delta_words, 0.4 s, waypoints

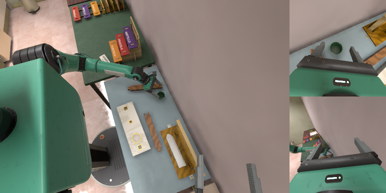R 182 393 -11, 17 7 98, 99 -1 -17, 110. L 59 876 443, 68 70 -23, -30 -3 -95, 85. Camera 984, -4 91 41, 100 5 0

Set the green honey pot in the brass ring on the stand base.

R right 0 tipaway 0 L right 19 down 75 near 8 tipaway 2 ccw 2 tipleft 1
